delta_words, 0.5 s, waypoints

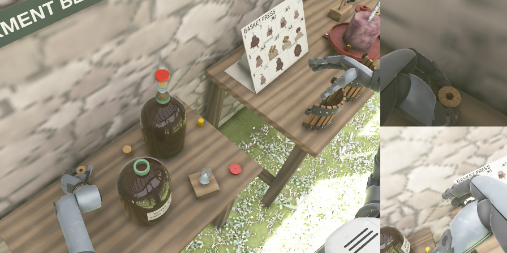R 409 659 641, -83 55 -3, -9 -8 99, 96, tips 17 -13 122, 29 106 124, 6 107 125, -18 107 121. L -349 1077 527, 11 69 72, 99 -13 -3, 17, tips 17 -23 124, 26 -70 125, 6 -44 75, -13 -40 66. Camera 1104, 4 82 57, 100 -5 0

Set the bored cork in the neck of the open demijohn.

R right 1 tipaway 0 L right 5 up 25 near 5 close 17t501490498i499510497m500500497r500500497
